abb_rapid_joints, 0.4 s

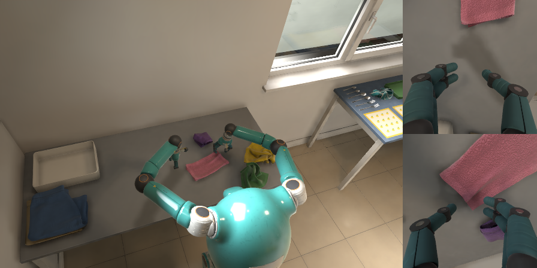R joints 77 39 -65 72 78 -79 -27, 566 -121 77, 10 9 -99, 25 96 12, 49, tips 0 -34 145, 12 33 147, -12 33 147. L joints 78 56 -66 91 -98 86 -129, 523 216 133, 10 2 -100, -100 0 -10, 44, tips 0 31 146, 12 -30 146, -12 -30 147. Torso joints 487. Base. Camera -431 475 1567, 60 -26 -76, -33 -94 7
T_ROB_R: MoveAbsJ [76.9,38.6,-65.4,72.4,78.0,-79.5,-27.2], vmax, fine, tool0;
T_ROB_R: g_MoveTo 49.4;
T_ROB_R: Set_thumb [0.0,-33.7,145.3];
T_ROB_R: Set_index [11.5,32.8,146.7];
T_ROB_R: Set_middle [-11.5,32.7,146.7];
T_ROB_L: MoveAbsJ [78.2,55.8,-66.0,90.6,-98.4,86.2,-129.0], vmax, fine, tool0;
T_ROB_L: g_MoveTo 44.1;
T_ROB_L: Set_thumb [0.0,31.2,145.6];
T_ROB_L: Set_index [11.5,-30.3,146.4];
T_ROB_L: Set_middle [-11.5,-29.7,146.5];
Set_torso [486.6];
Set_base [0.0,0.0,0.0];

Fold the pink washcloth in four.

T_ROB_R: MoveAbsJ [76.7,37.5,-65.8,69.5,80.9,-81.1,-45.6], vmax, fine, tool0;
T_ROB_R: g_MoveTo 50.0;
T_ROB_R: Set_thumb [0.0,-34.0,145.4];
T_ROB_R: Set_index [11.5,33.1,146.7];
T_ROB_R: Set_middle [-11.5,33.1,146.7];
T_ROB_L: MoveAbsJ [75.8,64.1,-64.3,94.7,-94.0,87.7,-133.3], vmax, fine, tool0;
T_ROB_L: Set_thumb [0.0,31.4,145.0];
T_ROB_L: Set_index [11.5,-30.2,146.2];
T_ROB_L: Set_middle [-11.5,-29.6,146.6];
